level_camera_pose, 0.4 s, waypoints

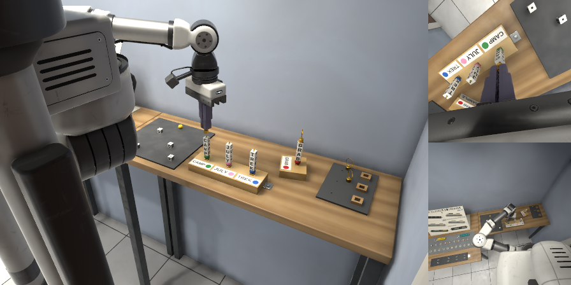R -25 387 730, 0 100 0, -61 0 79, 2. Base. Camera 1323, 0 52 85, 100 1 0
R494597432500600500439500579002 B500500500

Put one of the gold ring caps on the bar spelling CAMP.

R494600432500600500439500579000
